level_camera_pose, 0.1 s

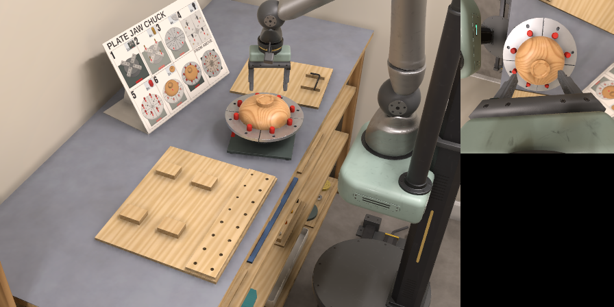R 111 1014 1498, 0 100 0, -100 0 1, 85. Base. Camera 1205, 0 65 76, 100 0 0
R528754624500600500400500501085 B500500500

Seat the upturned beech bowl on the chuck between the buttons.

R533746624500600500400500501085
